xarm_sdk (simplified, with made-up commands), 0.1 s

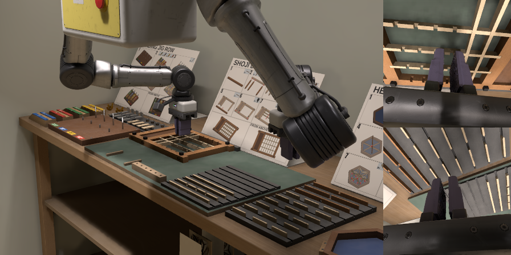R 305 -219 155, 0 1 -100, -96 27 0, 9. L 391 337 68, 0 0 -100, 10 100 0, 13. Base. Camera -652 -1125 581, 57 78 -27, 80 -59 -1
right.set_servo_cartesian([305.3, -219.2, 155.4, -179.8, 0.4, -105.4])
right.set_gripper_position(79)
left.set_servo_cartesian([391.1, 337.3, 68.4, 179.9, 0.0, 174.3])
left.set_gripper_position(118)
base.move(0.0, 0.0, 0.0)

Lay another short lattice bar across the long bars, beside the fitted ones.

right.set_servo_cartesian([305.1, -219.6, 155.4, -179.8, 0.4, -105.4])
right.set_gripper_position(85)
left.set_servo_cartesian([372.7, 297.4, 75.4, 179.9, 0.0, 164.3])
left.set_gripper_position(154)
